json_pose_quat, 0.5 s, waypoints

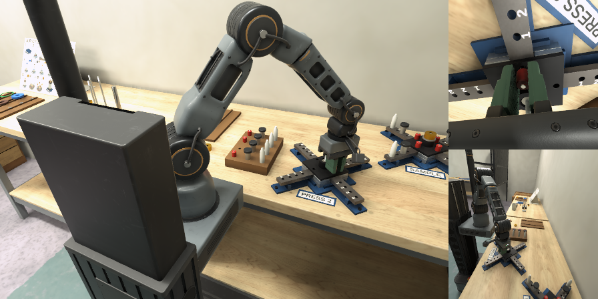R 346 -326 930, -1 0 -100, -71 70 0, 15. Base. Camera -430 -374 1465, 74 40 -54, 45 -89 -5
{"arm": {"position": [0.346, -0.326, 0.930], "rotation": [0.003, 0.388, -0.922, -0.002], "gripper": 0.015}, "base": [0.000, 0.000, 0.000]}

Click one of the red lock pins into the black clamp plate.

{"arm": {"position": [0.347, -0.326, 0.916], "rotation": [0.005, 0.388, -0.922, -0.001], "gripper": 0.008}}
